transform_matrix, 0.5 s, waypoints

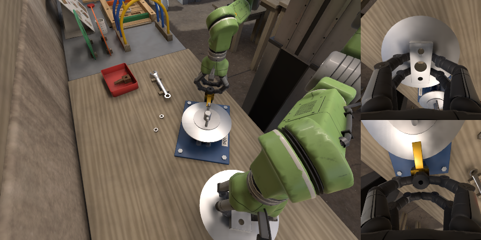R 273 -76 913, 0 0 -100, 73 -69 0, 22, tips 19 -19 131, 18 19 131, -18 6 129, -18 -6 130. L 476 314 975, 0 0 -100, 78 -63 0, 35, tips 19 25 146, 18 -26 146, -18 -26 146, -18 25 146. Base. Camera 635 324 1416, -29 -52 -80, -87 49 0
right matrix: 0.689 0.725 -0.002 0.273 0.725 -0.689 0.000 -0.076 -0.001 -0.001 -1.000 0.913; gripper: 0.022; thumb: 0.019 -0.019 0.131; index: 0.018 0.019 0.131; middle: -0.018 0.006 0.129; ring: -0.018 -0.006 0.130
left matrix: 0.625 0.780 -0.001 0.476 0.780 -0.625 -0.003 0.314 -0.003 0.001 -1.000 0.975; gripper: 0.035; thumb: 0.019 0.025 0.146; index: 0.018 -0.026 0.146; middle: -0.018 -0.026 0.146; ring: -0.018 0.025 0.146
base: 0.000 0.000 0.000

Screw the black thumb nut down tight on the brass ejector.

right matrix: 0.998 0.069 -0.004 0.268 0.069 -0.998 0.000 -0.065 -0.004 0.000 -1.000 0.913; gripper: 0.008; thumb: 0.019 -0.009 0.126; index: 0.018 0.004 0.123; middle: -0.018 -0.004 0.123; ring: -0.018 0.005 0.123
left matrix: 0.625 0.780 -0.001 0.476 0.780 -0.625 -0.002 0.314 -0.002 0.001 -1.000 0.977; gripper: 0.020; thumb: 0.019 -0.012 0.128; index: 0.017 0.026 0.111; middle: -0.017 0.026 0.111; ring: -0.017 -0.026 0.112
